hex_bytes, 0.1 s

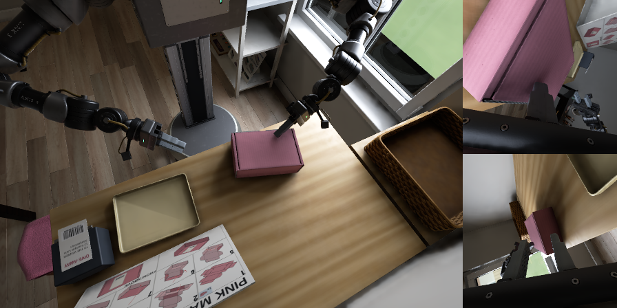R -139 594 310, 90 37 -22, -36 93 7, 34. L 193 631 393, -67 57 -47, -47 -82 -33, 0. Base. Camera 720, 4 90 44, 100 -4 0

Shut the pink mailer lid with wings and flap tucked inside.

8C1865744843852819B01800800800800800800FFF800800800
